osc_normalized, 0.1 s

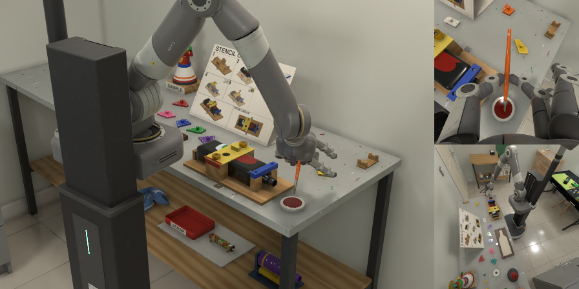R 392 -336 119, 61 26 -75, 40 -92 1, 4, tips 0 -15 175, 30 98 175, 0 13 177, -30 103 173. Base. Camera -966 -1133 950, 69 57 -45, 63 -78 -1

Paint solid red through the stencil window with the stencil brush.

[-0.003, 0.002, 0.001, 0.005, -0.007, 0.008, 1.00, 0.000, 0.000, 0.000, 0.000, 0.000, 0.000, 0.000, 0.000, 0.000, 0.000, 0.000, 0.000, 0.000, 0.000, 0.000]
